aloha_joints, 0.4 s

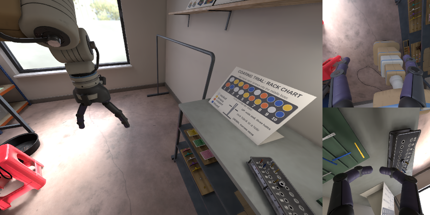R joints 63 119 -69 110 -64 26 13, 209 -555 918, 28 26 -93, 18 93 31, 14, tips 0 -16 131, 0 15 131. L joints 140 14 -121 92 -71 45 -107, 400 177 1058, 0 0 -100, 0 -100 0, 126, tips 0 75 146, 0 -74 147. Torso joints 452. Base. Head -2 36. Camera 111 -5 1336, 81 -2 -59, -3 -100 0
[2.436, 0.237, -2.111, 1.606, -1.247, 0.790, -1.866, 1.00, 0.000, 0.075, 0.146, 0.000, -0.074, 0.147, 1.106, 2.071, -1.204, 1.928, -1.122, 0.462, 0.234, 0.11, 0.000, -0.016, 0.131, 0.000, 0.015, 0.131, 0.452, 0.000, 0.000, 0.000, -0.032, 0.631]

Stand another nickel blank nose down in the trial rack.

[2.437, 0.238, -2.111, 1.607, -1.247, 0.790, -1.866, 1.00, 0.000, 0.075, 0.146, 0.000, -0.074, 0.147, 0.838, 2.057, -1.105, 1.788, -1.115, 0.431, -0.737, 0.11, 0.000, -0.016, 0.131, 0.000, 0.015, 0.131, 0.452, 0.000, 0.000, 0.000, -0.032, 0.631]
